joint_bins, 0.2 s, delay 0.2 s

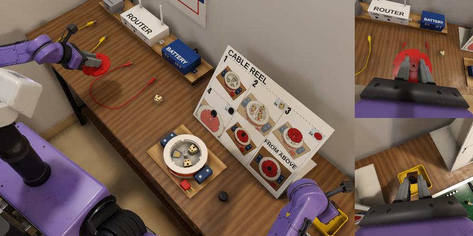R joints 151 100 42 98 35 90 0, 495 -633 89, 46 -34 -82, -46 -88 11, 22. L joints 149 85 52 137 58 78 19, 474 255 179, 67 -17 -72, -24 -97 0, 25. Torso joints 590. Camera -13 -525 1089, 42 36 -83, 60 -80 -4

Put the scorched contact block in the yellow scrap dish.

128 128 128 128 128 127 128 0 128 128 128 128 128 128 128 1 128
